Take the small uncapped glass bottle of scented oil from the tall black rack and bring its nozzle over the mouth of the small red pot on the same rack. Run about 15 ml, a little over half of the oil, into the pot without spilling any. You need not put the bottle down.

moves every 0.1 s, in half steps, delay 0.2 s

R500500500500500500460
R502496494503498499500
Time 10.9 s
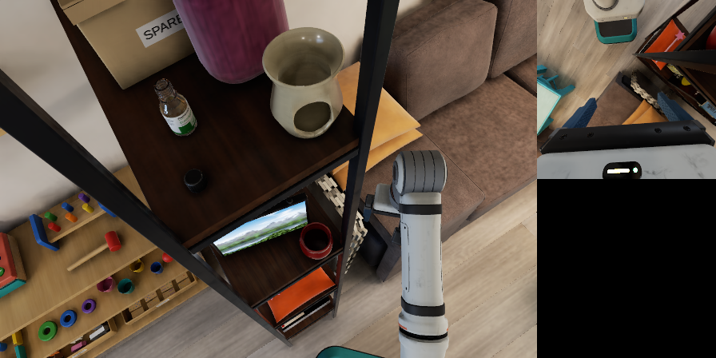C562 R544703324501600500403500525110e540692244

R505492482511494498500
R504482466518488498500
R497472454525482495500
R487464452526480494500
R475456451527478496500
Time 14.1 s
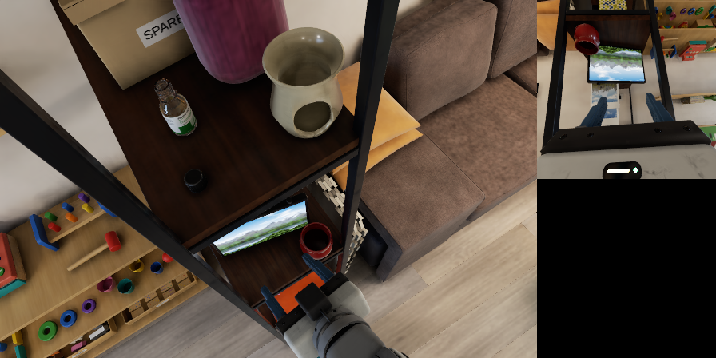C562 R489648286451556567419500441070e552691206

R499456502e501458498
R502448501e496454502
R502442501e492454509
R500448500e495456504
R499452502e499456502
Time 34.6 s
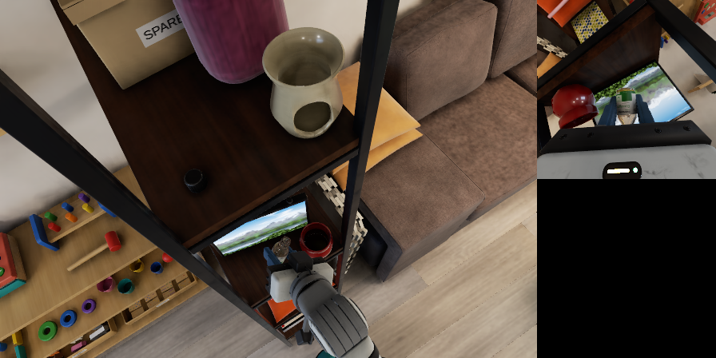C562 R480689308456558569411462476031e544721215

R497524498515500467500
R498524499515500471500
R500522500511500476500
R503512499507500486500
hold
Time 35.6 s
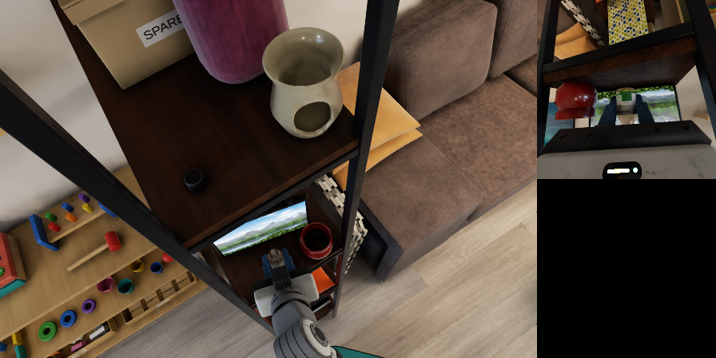C562 R479696307477556580404500472031e548722214

hold
R500514500
R498526499
R498524499
R500516500
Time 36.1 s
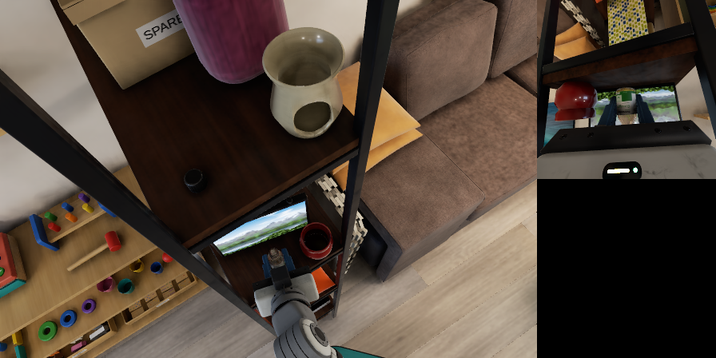C562 R479697307477556580404500472031e549722213

R500512500
R500508500
hold
hold
R499504502498500499527
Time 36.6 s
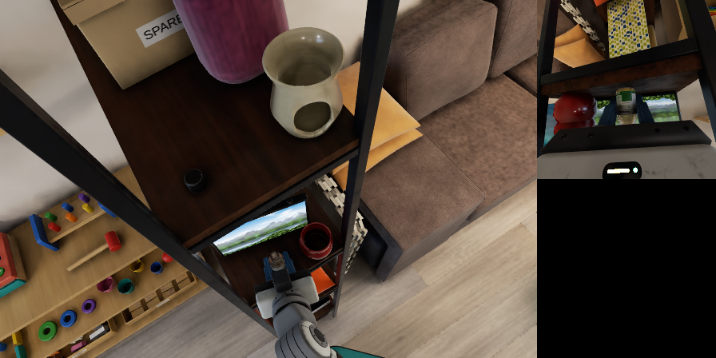C562 R479701307477555580404500472031e551722211

hold
hold
R500502500
hold
hold
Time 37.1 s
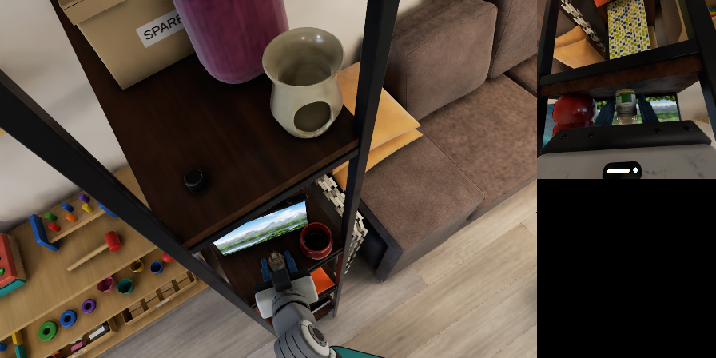C562 R479702307477556580404500472045e551722211

R503496492
R507490476
R514484451
R520482431
R522484425
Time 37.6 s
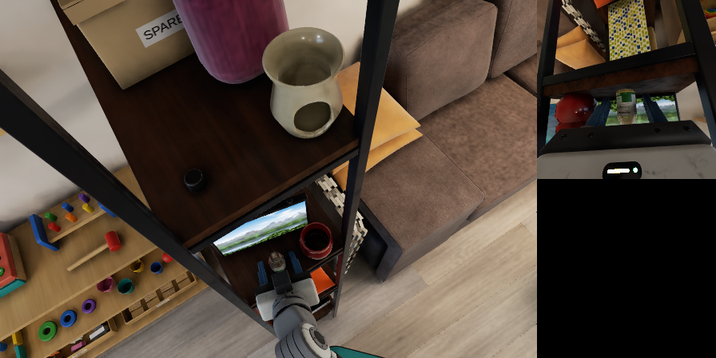C562 R480701305477556580404500472058e552722211

R519486433
R513490456
R506496480
hold
R500500500
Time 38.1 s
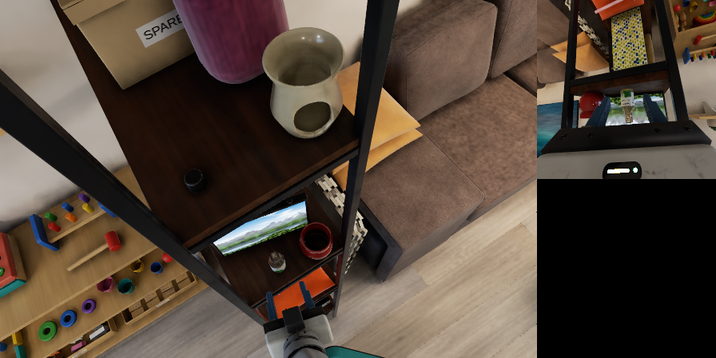C562 R484697289477556580404500472058e562724210

hold
hold
hold
hold
hold
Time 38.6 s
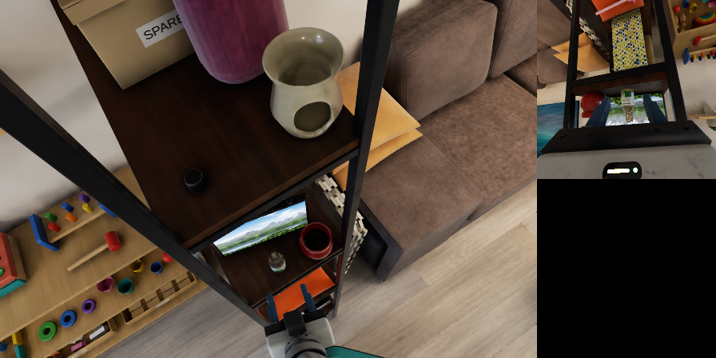C562 R485697288477556580404500472058e562724210

hold
hold
hold
hold
hold
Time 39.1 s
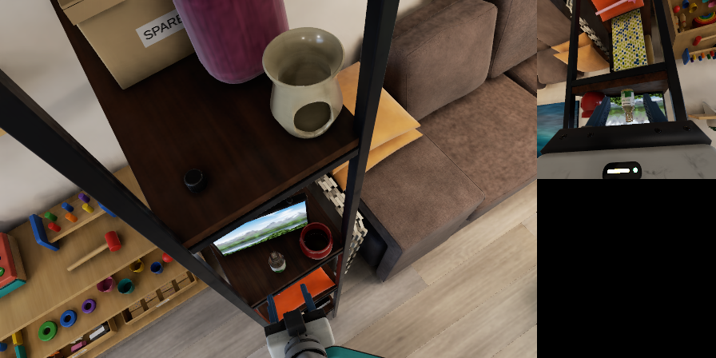C562 R485697288477556580404500472058e562724210

hold
hold
hold
hold
hold
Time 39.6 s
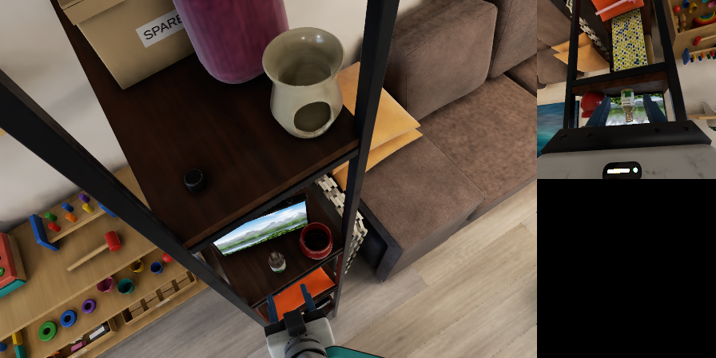C562 R485697288477556580404500472058e562724210

done
